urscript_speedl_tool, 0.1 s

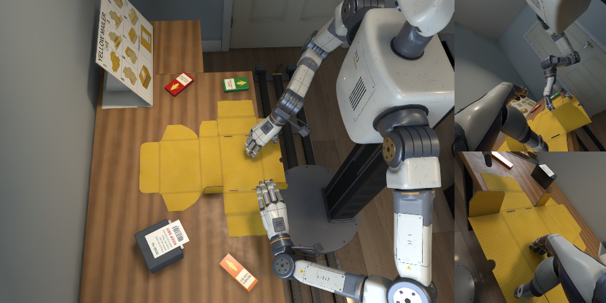R 195 1234 683, 8 100 5, -83 9 -55, 83, tips 15 -2 125, 21 96 126, 4 96 125, -12 97 122, -27 94 107. L 193 1144 450, -17 62 77, 12 79 -60, 96, tips 15 12 123, 21 -106 124, 4 -106 125, -13 -107 122, -28 -104 102. Camera 1256, 4 88 47, 100 -5 0

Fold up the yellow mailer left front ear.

speedl(in_tool([-0.005, -0.001, 0.001, -0.03, -0.01, -0.01]), a=5) # right
rq_move(28) # right
set_thumb([0.000, 0.000, 0.000]) # right
set_index([0.000, 0.000, 0.000]) # right
set_middle([0.000, 0.000, 0.000]) # right
set_ring([0.000, 0.000, 0.000]) # right
set_little([0.000, 0.000, 0.000]) # right
speedl(in_tool([-0.173, 0.103, -0.079, 0.02, 0.13, 0.14]), a=5) # left
rq_move(0) # left
set_thumb([0.000, 0.000, 0.000]) # left
set_index([0.000, 0.000, 0.000]) # left
set_middle([0.000, 0.000, 0.000]) # left
set_ring([0.000, 0.000, 0.000]) # left
set_little([0.000, 0.000, 0.000]) # left
